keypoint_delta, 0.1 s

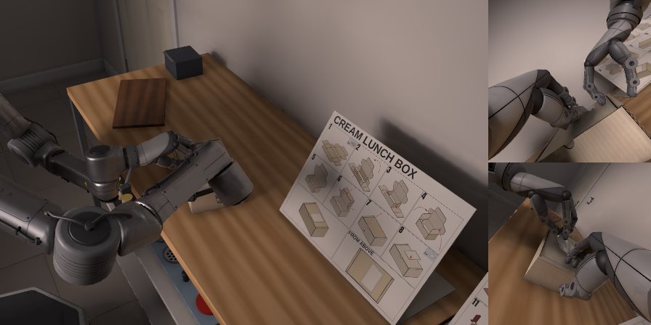R -65 841 998, -5 93 35, -14 -36 92, 44, tips 14 21 134, 25 81 136, 6 81 135, -11 81 132. L -129 807 1072, 72 61 32, -60 79 -16, 0, tips 18 -44 134, 26 -54 135, 6 -56 135, -11 -50 130. Base. Camera 920, 0 60 80, 100 0 0

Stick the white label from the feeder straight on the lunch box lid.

R500505502500501492499499501t500500500i500500500m499501501r500500500 L508490503493508498494509499t499481492i496511495m500504499r500501499 B500500500
